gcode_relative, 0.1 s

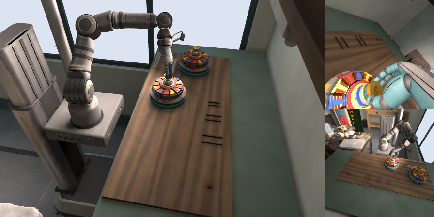R 411 147 144, 1 -1 -100, 20 -98 1, 27, tips 12 18 104, 20 58 105, 6 59 105. Base. Camera 545 -699 765, -13 71 -69, 98 18 0

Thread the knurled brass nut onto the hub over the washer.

G91 G1 X-0.1 Y-0.1 Z-0.4 A-0.1 B0.2 C-2.6 S29.0
M100 (thumb) -0.2 -1.4 0.1
M100 (middle) -0.3 1.4 0.1
